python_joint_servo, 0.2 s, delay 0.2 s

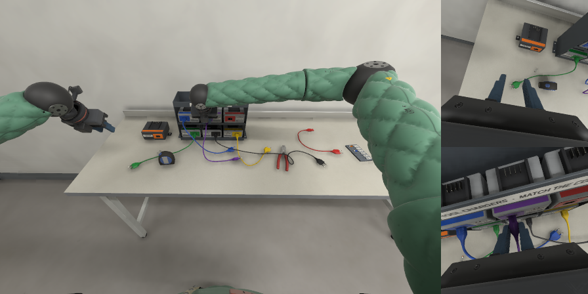R joints 95 22 -101 106 60 -78 90, 799 72 156, 52 -1 -86, -2 -100 0, 19. L joints 35 81 -29 132 66 -78 47, 640 450 225, 52 0 -85, 0 -100 0, 36. Torso joints 637. Base. Head 0 43. Camera 145 5 601, 73 0 -69, 0 -100 0
right.servo_j([1.657, 0.388, -1.759, 1.843, 1.047, -1.369, 1.569])
right.gripper.move(0.019)
left.servo_j([0.611, 1.419, -0.498, 2.297, 1.150, -1.356, 0.813])
left.gripper.move(0.036)
torso.move(0.637)
base.move(0.000, 0.000, 0.000)
head.move(0.001, 0.751)

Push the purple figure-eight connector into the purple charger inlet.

right.servo_j([1.656, 0.387, -1.758, 1.834, 1.046, -1.366, 1.563])
right.gripper.move(0.000)
head.move(0.003, 0.750)
